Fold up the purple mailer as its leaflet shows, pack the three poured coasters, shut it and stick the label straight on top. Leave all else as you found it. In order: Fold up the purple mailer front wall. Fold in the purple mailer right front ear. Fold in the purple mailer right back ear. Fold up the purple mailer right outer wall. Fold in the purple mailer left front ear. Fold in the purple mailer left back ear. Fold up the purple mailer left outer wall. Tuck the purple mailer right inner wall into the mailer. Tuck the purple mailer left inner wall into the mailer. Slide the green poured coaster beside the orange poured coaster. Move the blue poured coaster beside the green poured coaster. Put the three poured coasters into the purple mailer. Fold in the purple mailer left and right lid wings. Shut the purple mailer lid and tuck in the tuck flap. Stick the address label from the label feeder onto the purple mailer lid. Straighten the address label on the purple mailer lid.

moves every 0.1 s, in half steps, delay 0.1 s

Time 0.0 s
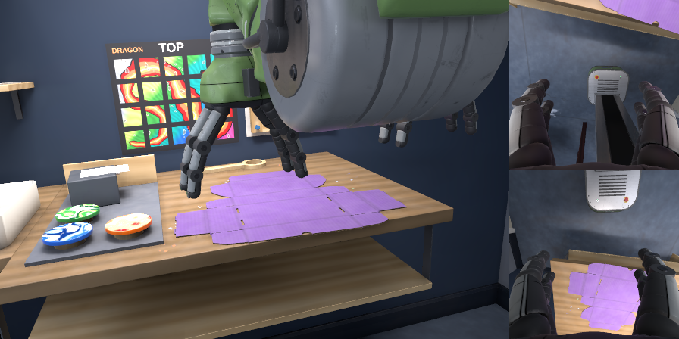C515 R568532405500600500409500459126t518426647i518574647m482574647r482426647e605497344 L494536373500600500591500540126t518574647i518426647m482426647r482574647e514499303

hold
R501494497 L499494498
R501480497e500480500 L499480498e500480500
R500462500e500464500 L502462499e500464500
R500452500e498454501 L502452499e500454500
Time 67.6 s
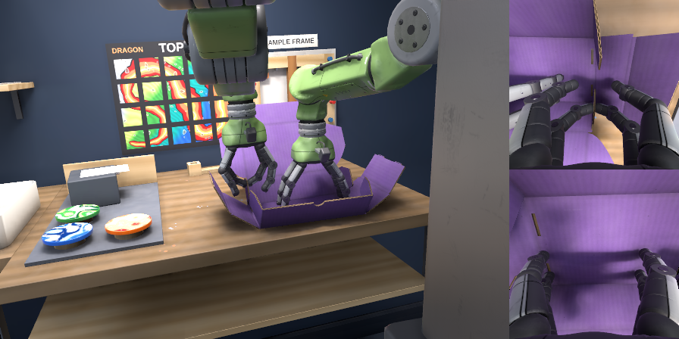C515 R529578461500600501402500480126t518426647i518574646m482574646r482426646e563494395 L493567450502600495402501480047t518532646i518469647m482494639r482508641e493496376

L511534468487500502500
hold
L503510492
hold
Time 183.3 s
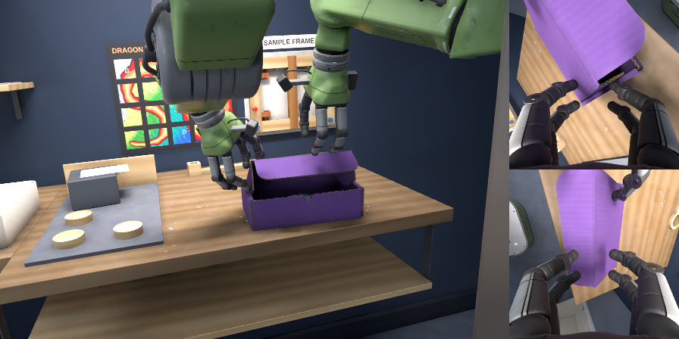C515 R526543436495595531485468594044t519470646i518530647m482530647r482470646e575491359 L489556445540584537449554433043t519530647i518470647m482470646r482530647e485497351

R493520504 L451500504509560491500t500501500
Re500508504 L478514491513556487500i500499500
L504526480518552482500i500496501
L519538475517552480500
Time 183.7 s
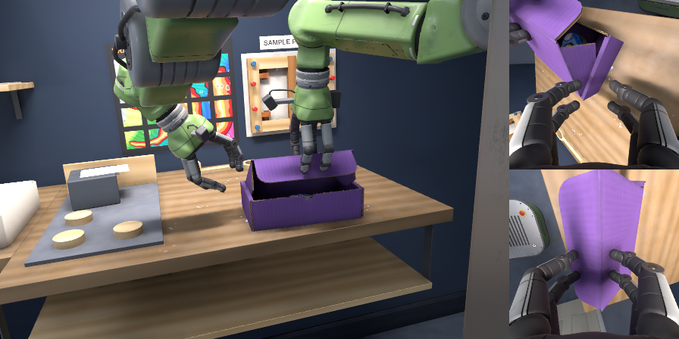C515 R524548437497597523486477596045t519470646i518531647m482531647r482469646e574491361 L481558445560577522431563464040t519530647i518474646m482470646r482530647e475494363

L519542480517548480500
L515538490512530488500
Rm500498500 L512534496i500499500
Rm500498500r500501501 L508534498
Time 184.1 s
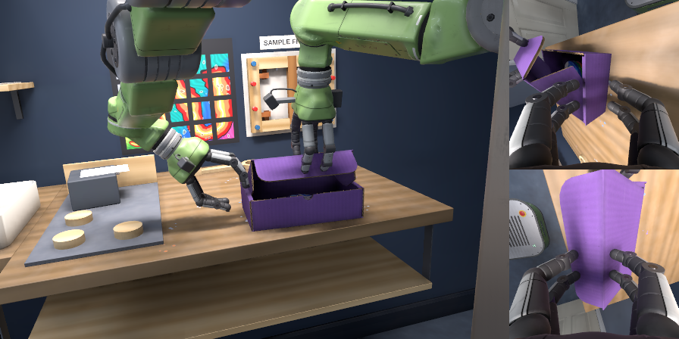C515 R524548436497597523486477596045t519470646i518531646m482531647r482469646e574491361 L485566442573568511433574490044t519530647i518470647m482470646r482530647e470493371

R504502498502500499500 L505534497
R503508501514500502500i500499500 L504526496
R502516508527500505500m500498500 Li500506500
R500520513529500506500 Li500509500m500508501
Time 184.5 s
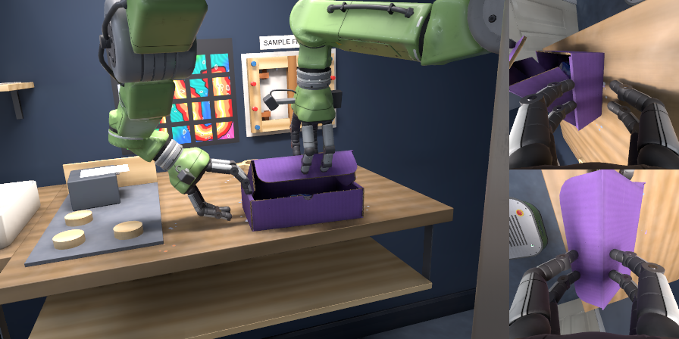C515 R524549437496595529486470594045t519470646i518531646m482531647r482469647e576494358 L484570442573567512434574491052t519530647i518462647m482463646r482530647e469493374

R500520518524500504500 Li500511500m500509501
R500518522512500501500 Li500512499m500511500
R500516527500500500500r500501499 Li500513499m500512500
R499510521 Li500514499m500513500
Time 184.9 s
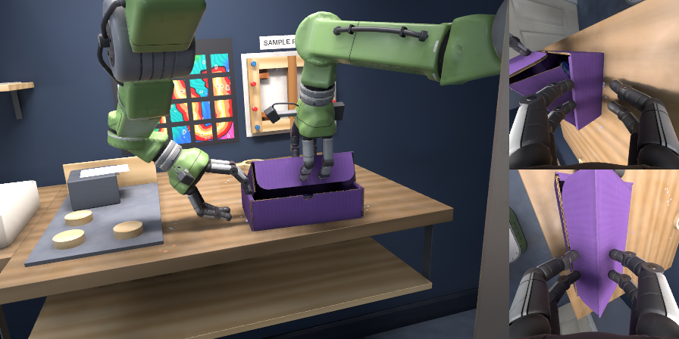C515 R523552440494591541487458590045t519469646i518530646m482530647r482469647e576497357 L484570442574567512434575491051t519530647i518463647m482464647r482530647e468493374

R501506511m500501500 Li500515499m500513500
Rt499500500 Li500516499m500514499
Li500517499m500515499
R502504504 Li500518499m500516499
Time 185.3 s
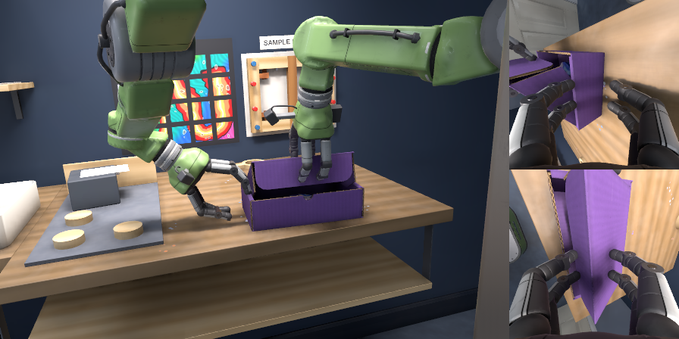C515 R523553442494591540487459590045t518469646i518530646m482530647r482470646e576497358 L485570442574566512434575492050t519530647i518464647m482465647r482530647e468493374

R504514498507498501500 Li500518498m500516498
R504524494514494502500t500501501 Li500519498m500516498
R504526489514496502500r500501501 Li500519497m500517498
R504522489t500502501 L506514495495500507500i500520497
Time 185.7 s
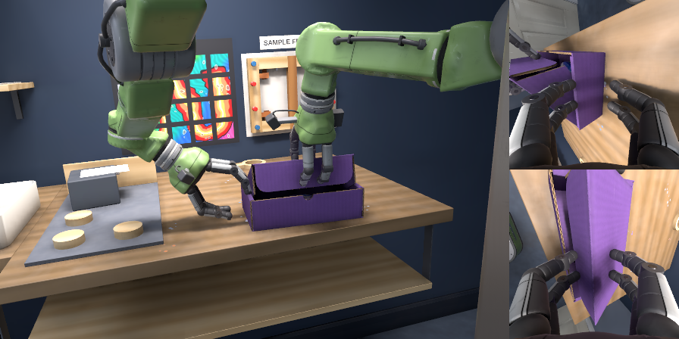C515 R523556441493589546485454587046t518469647i518531647m482531647r482469646e578500353 L485569442574566512434575492048t519530647i518466647m482467647r482530647e468493374

R503514492483500497500i500499500 L495480485494500514500i500520497m500517498e522518463
R502508495461500493500i500498500m500497500 L481442471494498523500
R503504496452500493500t501503499i500497500 L473420458494498537500i500513497
R503508492454500493500i500497500m500497500 L473412444492498546500i500493501m500493501
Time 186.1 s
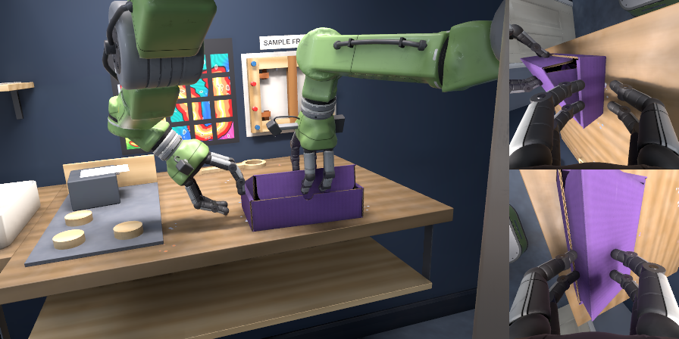C515 R524559439495595531484468593047t518469648i518532647m482532647r482469647e574494361 L482562439566574510426567489031t519530647i518483645m482482645r482530647e474496363

R505512491466500494500m500497500e473492554 L476410438492498551500i500486502m500488501
R505518491476500496500t500500499i500497500 L478416442493498548500i500486502m500488501
R505522493t500499500r500500499 L486448462494500529500
R502524495496500500500i500496500 L495478485496500511500
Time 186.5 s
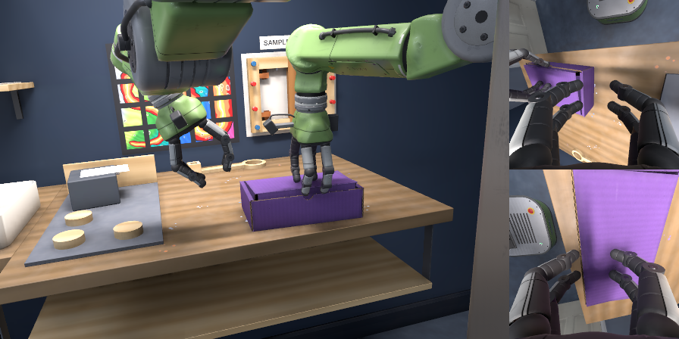C515 R524561438499599510484490598044t519471646i518531647m482531647r482470647e570493369 L476546427537593507409538485042t519530647i518472646m482472646r482530647e482493351

R501520497m500497499 L499496498
Rr500499500
hold
R502508495i500499500
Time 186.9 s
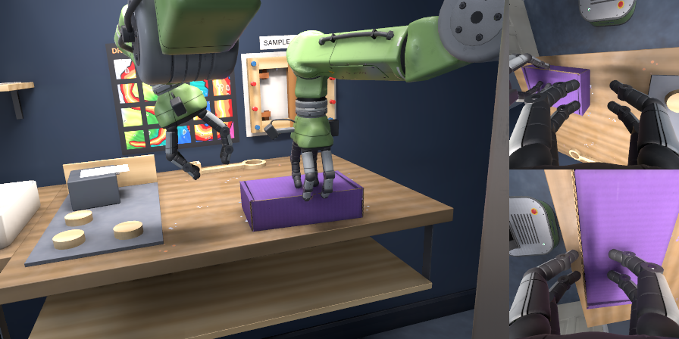C515 R524563438498600510484490598043t519470647i518529646m482528646r482470646e570493369 L475545426536593506408536485044t519530647i518470646m482470646r482530647e482493352

R501500493m500501501 L498498501502494499500
R502460495497498499500i500500501 L481500520503470492500
R507416496499492498500m500501501 L462502541506442486500
R528404497502466499500i500501500m500501500 L450500552511428481500
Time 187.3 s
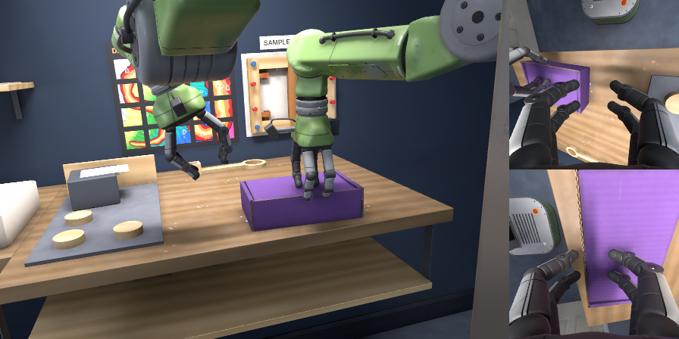C515 R524558437499600509482491598043t519470647i518529647m482529647r482470646e570491368 L473545430538592512413540472044t519530647i518470646m482470646r482530647e480494352

R553428494501438497500i500501500m500501500 L445498552514424482500
R571454494503422496500 L441496552514426484500
R575472494503414496500i500501500 L436496552516426488500
R575482494503412496500 L431498550517428489500
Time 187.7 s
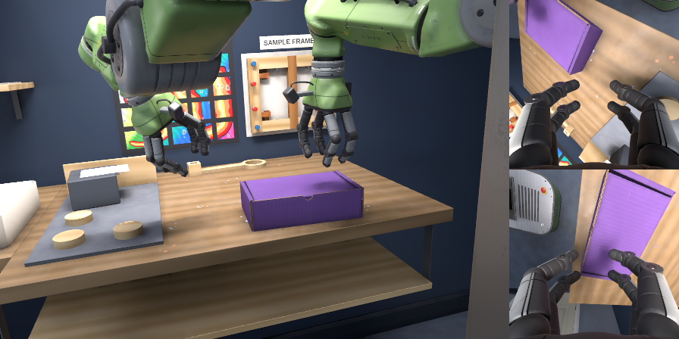C515 R535545436496599509441490580044t519470647i518530647m482530647r482470646e578491363 L460545442535585540444553436044t519530647i518470646m482470646r482530647e477496350

R576484496502412495500 L427498547519430493500
R575484494502414495500 L421496543520430495500
R573484495503414496500 L418496538521430497500
R574486492504412496500e522516491 L413494532520432499500e505508493
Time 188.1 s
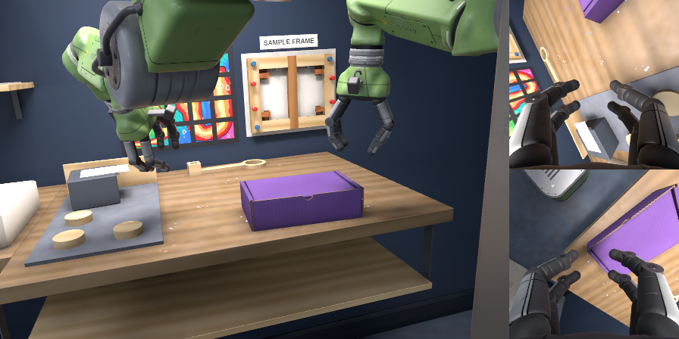C515 R551542435493599508405491528044t519470647i518530647m482530647r482470646e584493359 L443544452514577563484564425044t519530647i518470646m482470646r482530647e477499348

R570486492504418494500 L412496525521434501500
R545492496502448495500 L411494524520434504500
L417494521518438505500
L448494512513460505500
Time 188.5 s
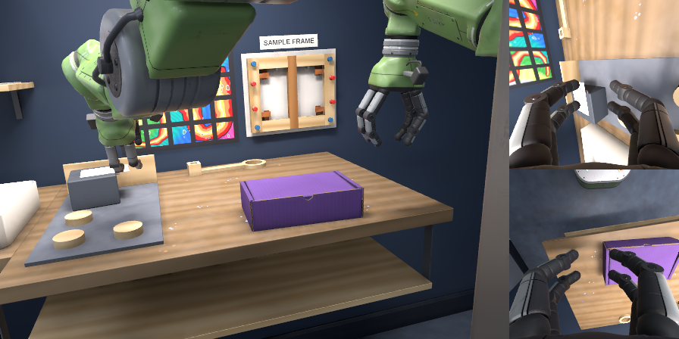C515 R562539435492599506402493481044t519470647i518530647m482530647r482470646e587495358 L423543458481568571517574435044t519530647i518470646m482470646r482530647e476500349

L481496503
R501498497
hold
hold
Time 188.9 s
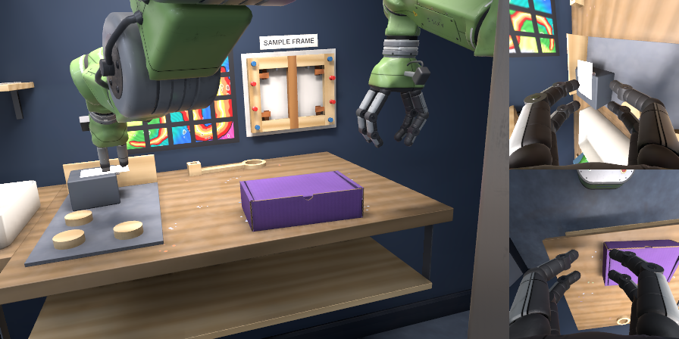C515 R562539435493600506402494482044t519470647i518530647m482530647r482470646e587495358 L418543459472564571524577440044t519530647i518470646m482470646r482530647e477500349

hold
hold
L502498499
hold
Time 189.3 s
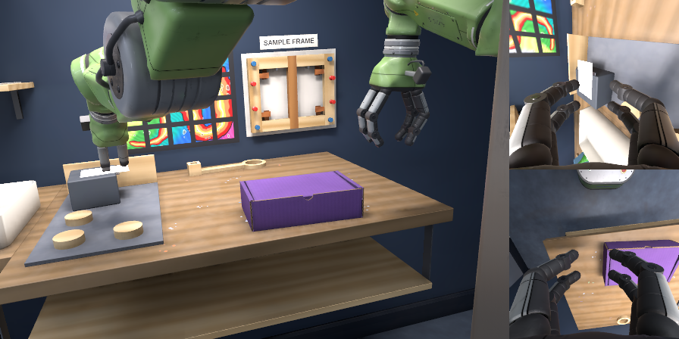C515 R562539435493600506402494482044t519470647i518530647m482530647r482470646e587495358 L418543459472564571524577440044t519530647i518470646m482470646r482530647e477500349

hold
Lm500505500r500493500
Lr500492499
L502498499r500490498
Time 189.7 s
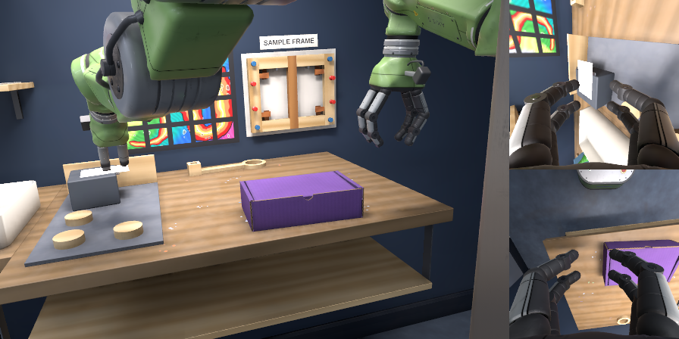C515 R562539435493600506402494482044t519470647i518530647m482530647r482470646e587495358 L419543459472564571524577440044t519530647i518470646m482473646r482526647e477500349

Lr500490497
Lr500490497
Lr500491497
Lr500491497
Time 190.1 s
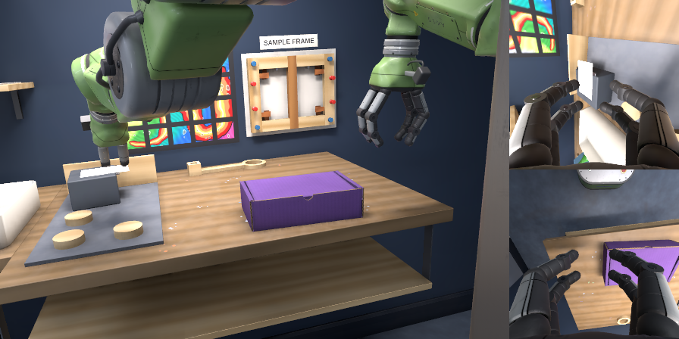C515 R562539435493600506402494482044t519470647i518530647m482530647r482470646e587495358 L419543460472564571524577440044t519530647i518470646m482475646r482515643e477500349

Lr500491496
Lr500491496
Lr500491496
Lr500492495
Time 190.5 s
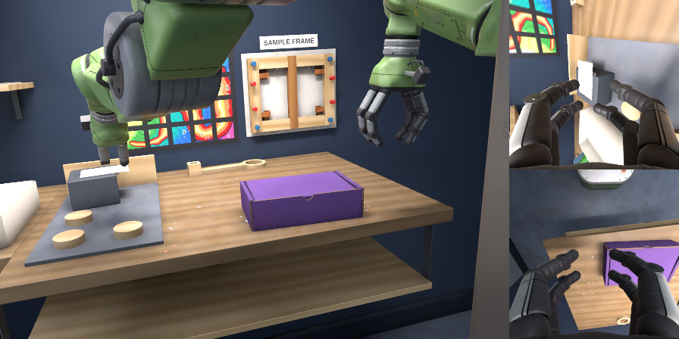C515 R562539435493600506402494482044t519470647i518530647m482530647r482470646e587495358 L419543460472564571524577440044t519530647i518470646m482475646r482504639e477500349

Lr500492495
Lr500492495
Lr500492495 B507500499
Lr500492495 B518501499
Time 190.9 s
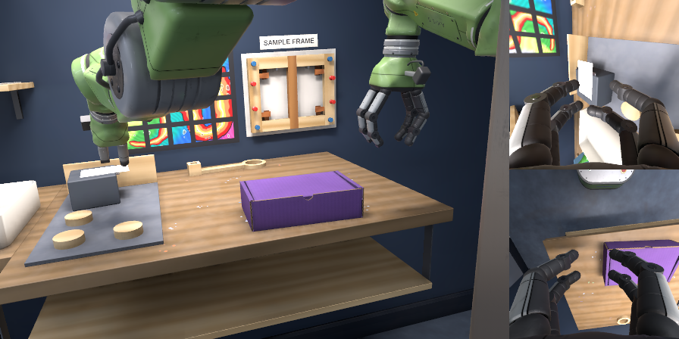C515 R562539435492600506402494482044t519470647i518530647m482530647r482470646e587495359 L419543460472564571524577440044t519530647i518470646m482475646r482495633e477500350

Lr500493494 B526502499
R498504510498500501500 Lr500493494 B525503499
R497504508 Lr500493494 B516502499
Lr500493494
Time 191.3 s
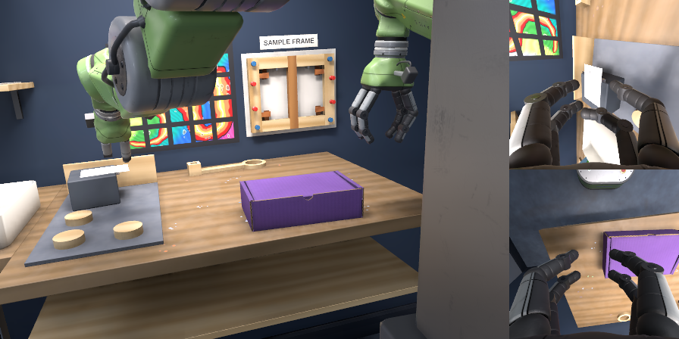C515 R559540447492600505402493482044t519470647i518530647m482530647r482470646e584495369 L416544472472565571524576440044t519530647i518470646m482475646r482487627e474500359

Lr500494494
Lr500494493
Lr500495494
Lr500497495
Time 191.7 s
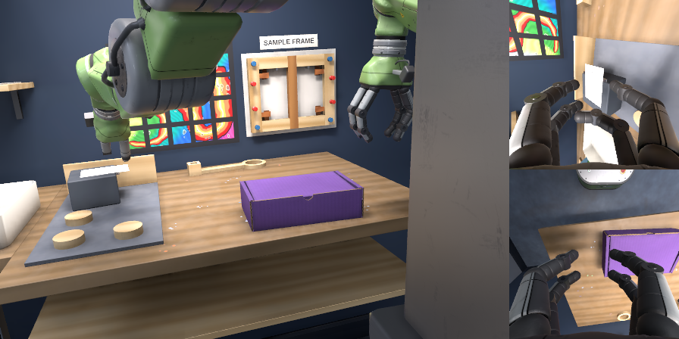C515 R560539443492599507402493482044t519470647i518530647m482530647r482470646e584495367 L417542468472564572523577441044t519530647i518470646m482475646r482480619e475500358

Lr500498496
Lr500499497
Lr500499497
Lr500499497
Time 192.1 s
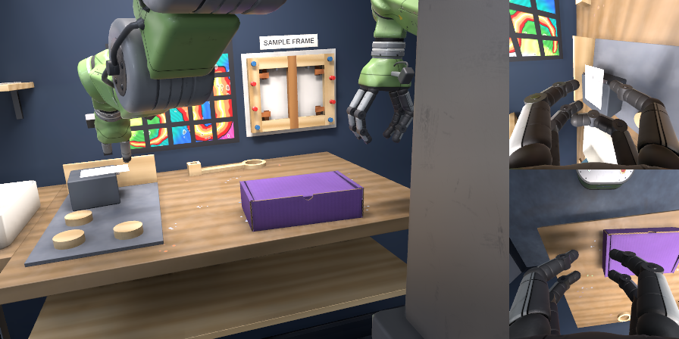C515 R560540446492600505402493482044t519470647i518530647m482530647r482470646e584495368 L416544471472564571523576440044t519530647i518470646m482475646r482478615e474500359

Lr500500497
L503500496
L498516505r500500498
L495532512r500500497
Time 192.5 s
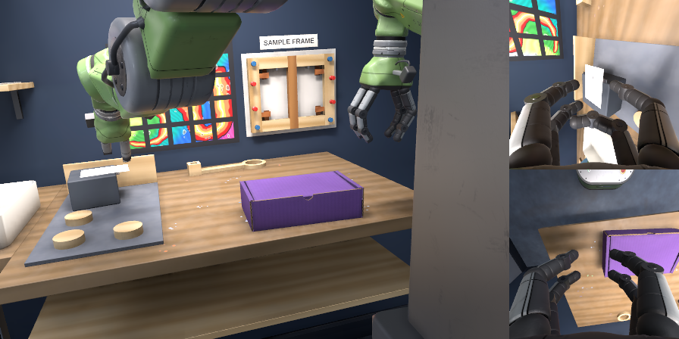C515 R560539444492599506402493482044t519470647i518530647m482530647r482470646e584495368 L416544470472564571523577440044t519530647i518470646m482475646r482478612e474500360

L493538512
L494538510r500500497
R501498497 L494534510r500500497
L493528512r500500497
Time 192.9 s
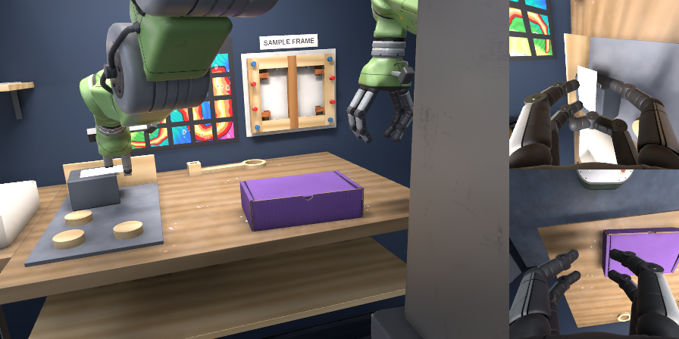C515 R560540445492600506402493482044t519470647i518530647m482530647r482470646e584495368 L414553473472564571523577440044t519530647i518470646m482475646r482477608e472501363

L492522520503500501500r500500497
L489514528r500500497
L487506533503500501500r500500497
L488500535503500501500r500500497
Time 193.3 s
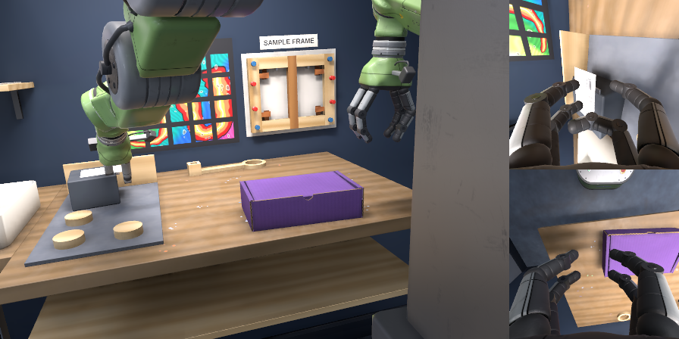C515 R560539445492600506402493482044t519470647i518530647m482530647r482470646e584495368 L412556479472563572523578441044t519530647i518470646m482475646r482477605e468499369

L488500535503500501500r500500497
L490498529504500503500r500500497
L496498515
Lr500500498
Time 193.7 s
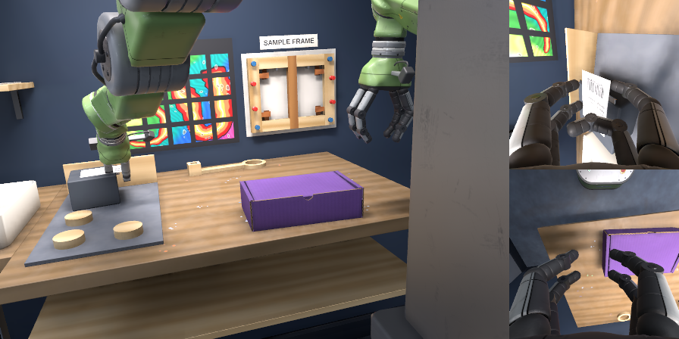C515 R560539445492600506402493482044t519470647i518530647m482530647r482470646e584495368 L409557485471561573522579443044t519530647i518470646m482475646r482478601e465496375

Lr500500498
Lr500501498
Lt500503500i500503501r500501497
Lt500503499i500508498
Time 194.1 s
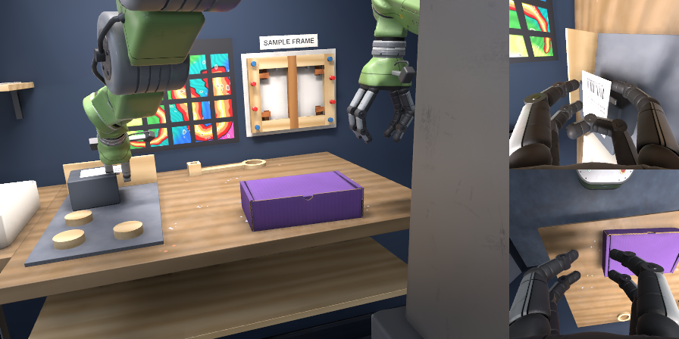C515 R560539445492600506402493482044t519470647i518530647m482530647r482470646e584495368 L410557485471561573522579443044t519531647i518471646m482475646r482478599e466496375

Lt500488498i500508498
Lt500487498i500508498
Lt500487499i500508498
Lt500494499i500508498
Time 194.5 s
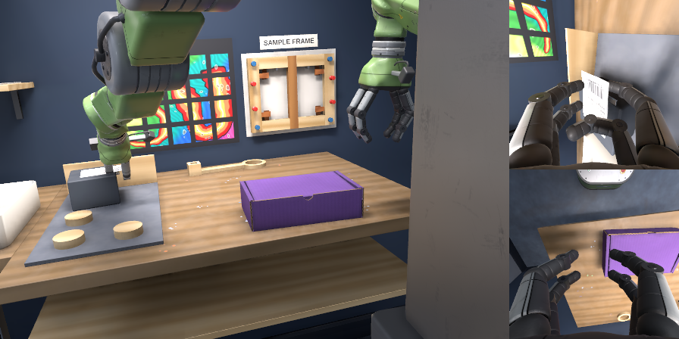C515 R560539445492600506402493482044t519470647i518530647m482530647r482470646e584495368 L410557485471561573522579443024t519520645i518480644m482475646r482478597e466496375

Lt500496499i500508498
Li500508497
Lt500498499i500507497
Lt500498499i500507497
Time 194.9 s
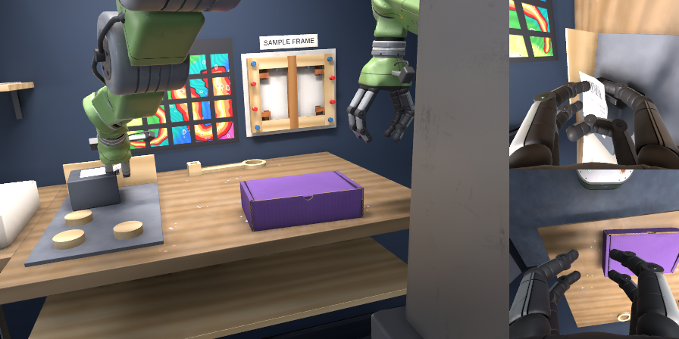C515 R560539445492600506402493482044t519470647i518530647m482530647r482470646e584495368 L410557485471561573522579443011t519516644i518489641m482475646r482478597e466496375

Lt500498499i500507497
Lt500498499i500507497
Lt500498499i500507496
Lt500498499i500507496
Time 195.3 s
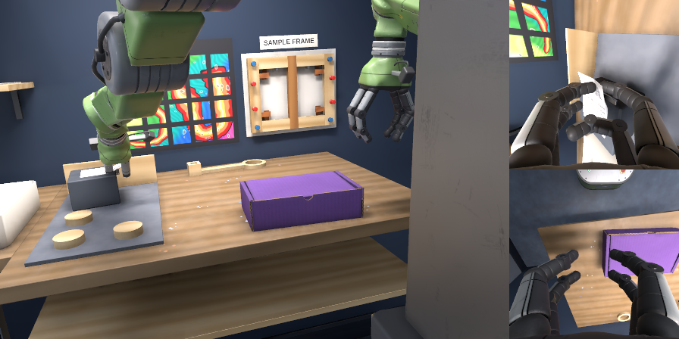C515 R560539445492600506402493482044t519470647i518530647m482530647r482470646e584495368 L410557485471561573522579443001t519514643i518497638m482475646r482478597e466496375

Lt500499499i500507496
L500498500i500507496
Lt499500499
Lt499500499
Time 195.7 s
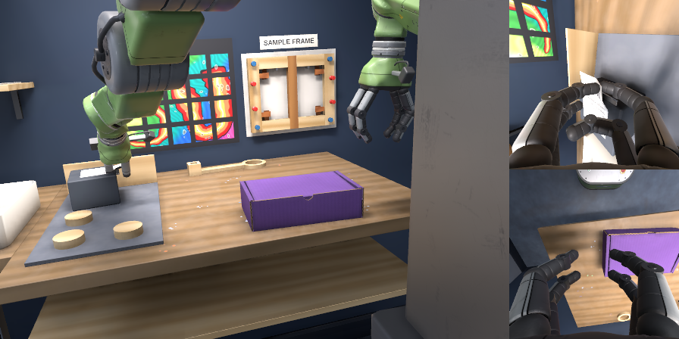C515 R560539445492600506402493482044t519470647i518530647m482530647r482470646e584495368 L409557486471561573522579443000t519515642i518501636m482475646r482478597e465496376

Lt499500499
Lt499499499
Lt500497498i500504497
Lt500495498
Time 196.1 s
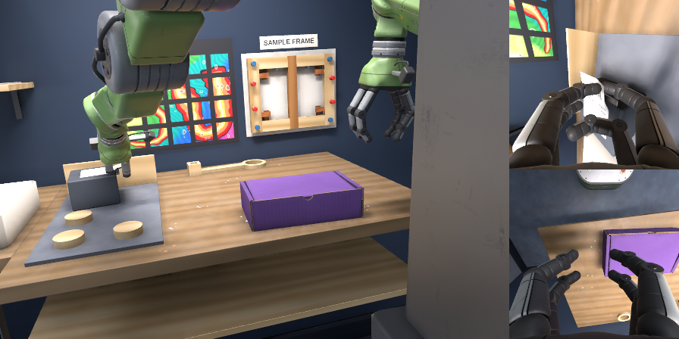C515 R560539445492600506402493482044t519470647i518530647m482530647r482470646e584495368 L409557486471561573522579443000t518516642i518502635m482475646r482478597e465496376

L500496496t501493497
L497486495t501491497
L495474494
L489460492502502499500
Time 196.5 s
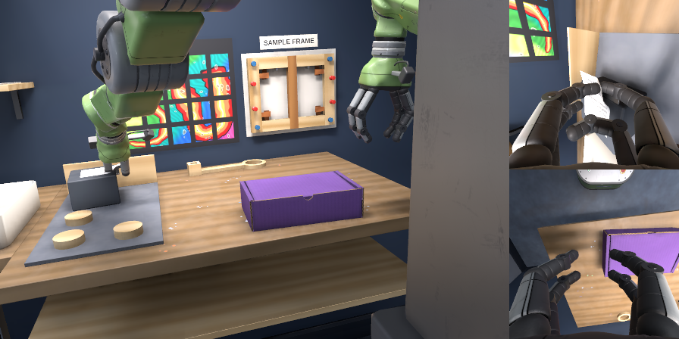C515 R560539445492600506402493482044t519470647i518530647m482530647r482470646e584495368 L409555485471561573522579443000t519513642i518500635m482475646r482478597e465496375

L487446491504502500500t499498498
L489440492505500502500
L496432496t499501499
L499428498505500502500t499499499
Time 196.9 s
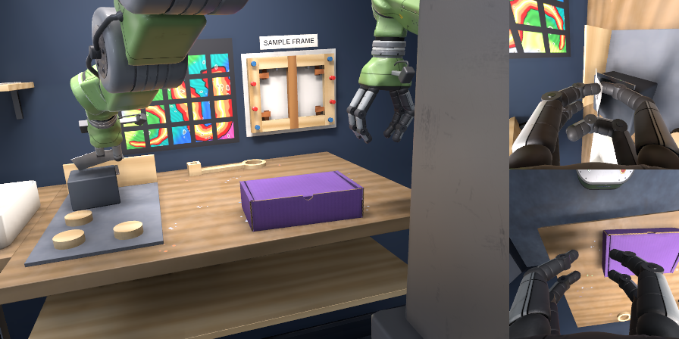C515 R560539445492600506402493482044t519470647i518530647m482530647r482470646e584495368 L406542484471559575521581445000t518514641i518502635m482475646r482478597e466495372

L502430499508500503500t500498498
L504452498506500504500t500495498
L504476498
hold
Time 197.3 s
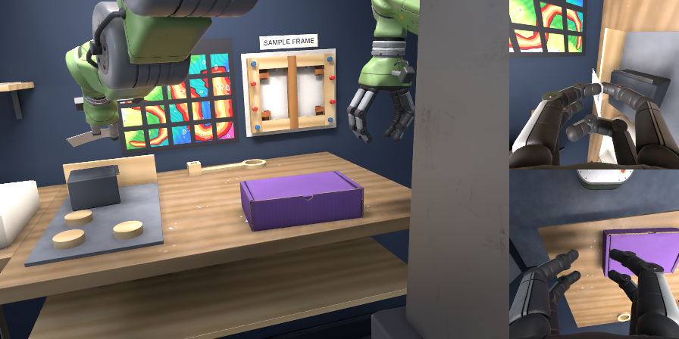C515 R560539445492600506402493482044t519470647i518530647m482530647r482470646e584495368 L407532484470556577520583448000t518514641i518502634m482475646r482478597e467495370

hold
R498502510t500502500i500499500m500499500r500501500 L547504492499518498500
R496504520499500498500t500505500i500495500m500495500r500505500 L594508483497536499500
R494504523t500505500 L616510478496544500500
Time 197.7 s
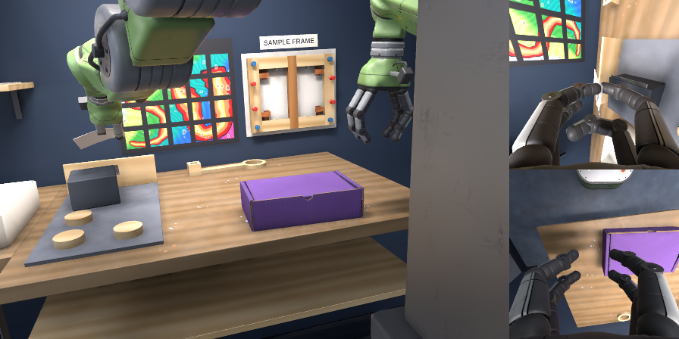C515 R559540447493600505402494482041t519472647i518529647m482529647r482471646e583494371 L416534483480557580514582445000t518514641i518502635m482475646r482478597e469497367

R494502523499500498500i500495500r500505500 L618508477497544499500
R494502523499500498500t500508498i500490498m500490498r500510498 L618510477497546499500
R494504523499500498500t500501500i500499500m500499500r500501500 L616512474497546499500
R492504524499500498500 L616512472496546500500
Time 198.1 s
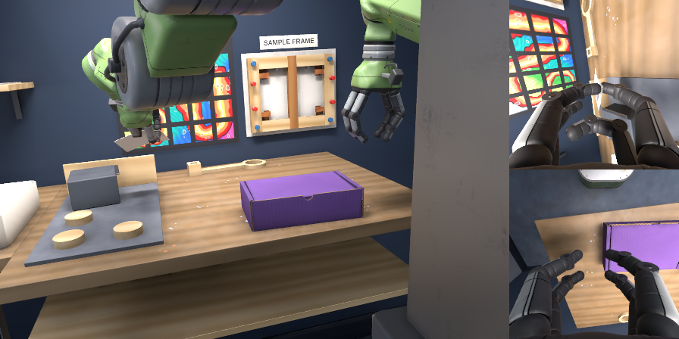C515 R557541452494600504402495482026t519479646i518521646m482521646r482479646e582493377 L441536479505559581495581442000t518514641i518502635m482475646r482478597e475500360

R492504524499500498500 L614510468496546500500
R494504523499500498500 L615510466497546499500
R493504521499500498500 L613510462497546499500
R493504521499500498500 L612512460496546502500
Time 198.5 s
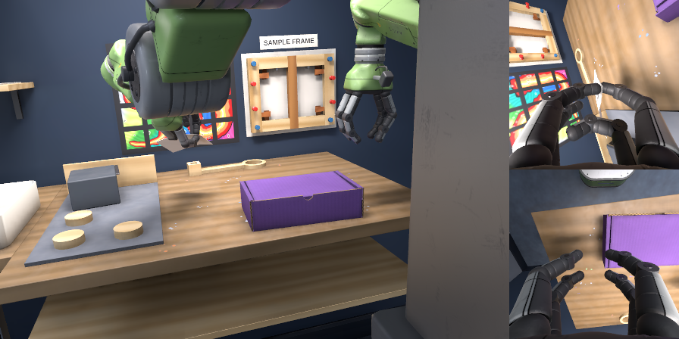C515 R556542458496600502402496482032t519476647i518524647m482524647r482476646e579492383 L466538472530561573476579444000t518514641i518502635m482475646r482478597e480502356

R494502523 L611510459496546502500
R494504523499500498500 L609510455496548502500
R494504523 L610512452496548502500
R492504524501500497500 L609512451496548502500
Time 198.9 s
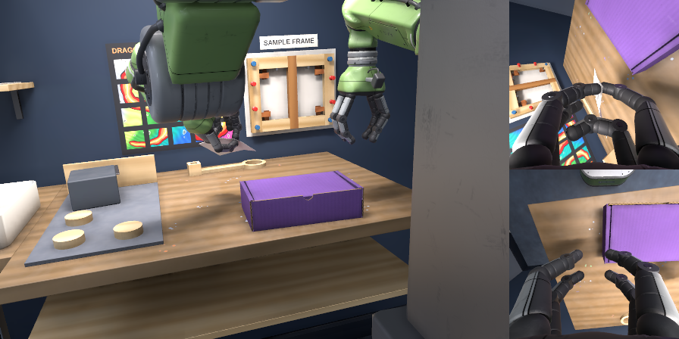C515 R554543463497600501402497482032t519476647i518524647m482524647r482476646e577490388 L490541463551563558457577453000t518514641i518502635m482475646r482478597e484503353

R494504523501500497500 L608512447496548502500
R494504523499500498500 L607510445496550502500
R494504523499500498500 L606512443496550502500
R491504522499500498500 L605512442496550502500
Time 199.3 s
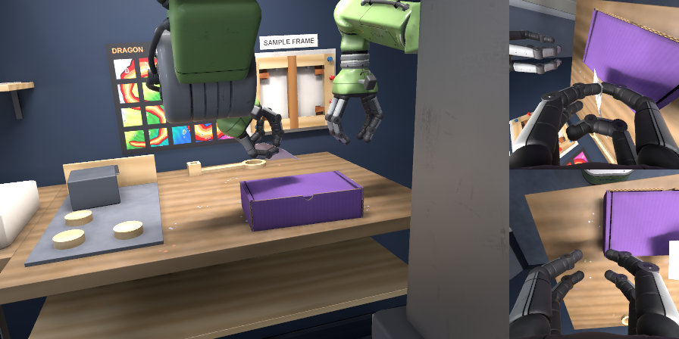C515 R552545469499600500402499482032t519476647i518524647m482524647r482476646e575488394 L513544452566566537442575469000t518514641i518502635m482475646r482478597e488503353

R493502521499500498500 L597512443496548502500
R495500513 L560506464498530501500
L522502485500512500500
hold
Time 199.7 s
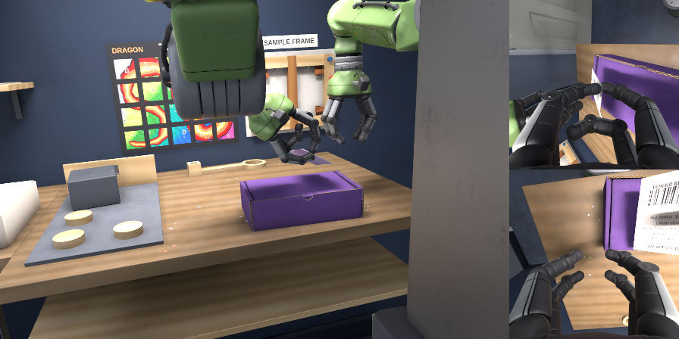C515 R551545472500600500402500482032t519476647i518524647m482524647r482476646e574486398 L526545444571567521435574482000t518514641i518502635m482475646r482478597e490503354

hold
L501500497
hold
hold
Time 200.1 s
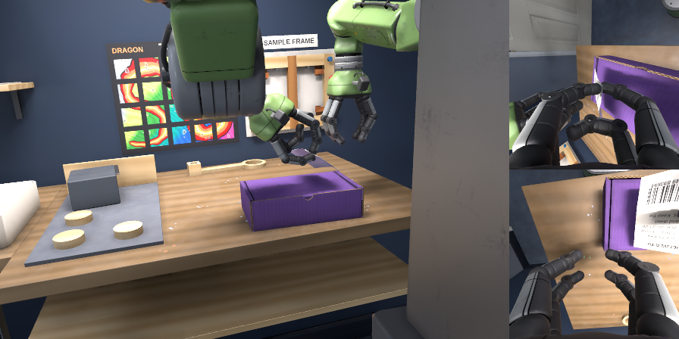C515 R551545472500600500402500482032t519476647i518524647m482524647r482476646e574486398 L526546444572567520435574482000t518514641i518502635m482475646r482478597e490503354

R500498500
hold
hold
hold
L500508500
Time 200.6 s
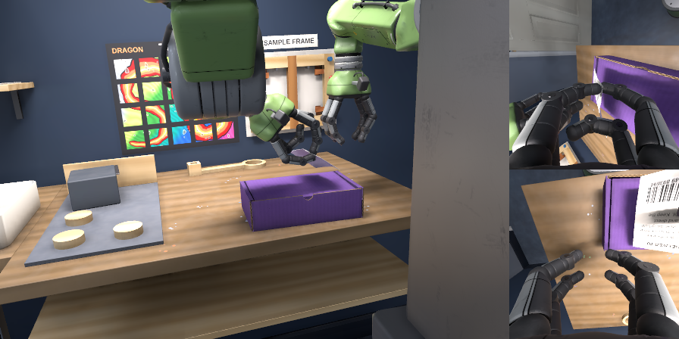C515 R551545472500600500402500482032t519476647i518524647m482524647r482476646e574486398 L526546444572567520435574482000t518514641i518502635m482475646r482478597e490503354

R501498497 L501520502
L500526500
L496524497
L492522493
